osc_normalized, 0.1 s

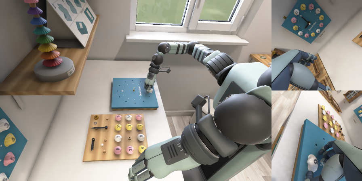R 350 -366 37, -1 0 -100, 62 79 -1, 31, tips 13 10 91, 12 71 92, 5 37 62, -8 34 55. L 527 193 334, 0 0 -100, -100 0 0, 81, tips 13 10 103, 18 -89 104, 3 -89 105, -11 -90 102. Base. Camera 615 303 672, -19 -72 -67, -98 19 7

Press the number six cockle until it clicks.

[0.006, 0.011, 0.020, 0.000, 0.000, 0.000, 0.26, 0.000, 0.000, 0.000, 0.000, 0.000, 0.000, 0.000, 0.000, 0.000, 0.000, 0.000, 0.000, 0.000, 0.000, 0.000, 0.000, 0.000, 0.000, -1.00, 0.000, 0.000, 0.000, 0.000, 0.000, 0.000, 0.000, 0.000, 0.000, 0.000, 0.000, 0.000, 0.000, 0.000, 0.000]
